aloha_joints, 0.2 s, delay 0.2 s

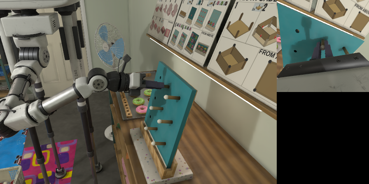R joints 13 66 -72 112 -103 38 -39, 581 508 1120, -7 97 -23, 81 19 55, 13. Torso joints 690. Base. Camera 1241 322 1430, -89 14 -44, 17 98 -2
[0.224, 1.146, -1.258, 1.955, -1.799, 0.660, -0.679, 0.12, 0.690, 0.000, 0.000, 0.000]

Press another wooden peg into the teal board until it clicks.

[0.204, 1.148, -1.260, 1.940, -1.811, 0.654, -0.673, 0.00, 0.690, 0.000, 0.000, 0.000]
